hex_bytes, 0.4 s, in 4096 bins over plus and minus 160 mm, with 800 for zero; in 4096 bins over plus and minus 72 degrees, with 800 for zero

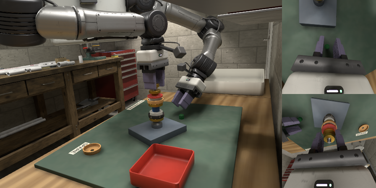R 32 128 614, 0 100 0, -60 0 -80, 36. L 127 230 723, -61 71 -35, -50 0 87, 29. Base. Camera 306, -2 25 97, 100 8 0

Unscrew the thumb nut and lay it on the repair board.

8008008008027FFAEDC44800800800800800800B14800800800
